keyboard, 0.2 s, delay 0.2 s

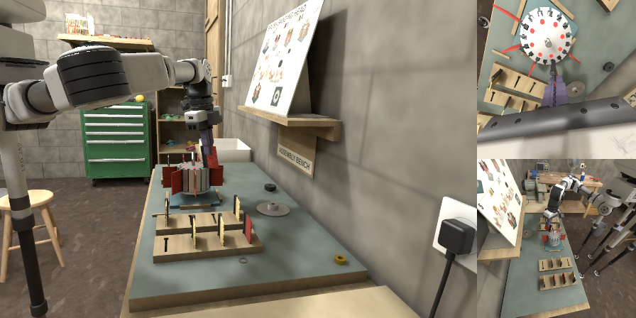R -81 180 827, 15 99 5, 52 -12 84, 2. Base. Camera 377, 1 24 97, 100 -3 0

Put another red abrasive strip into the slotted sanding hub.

> f4 k1 j2 x2
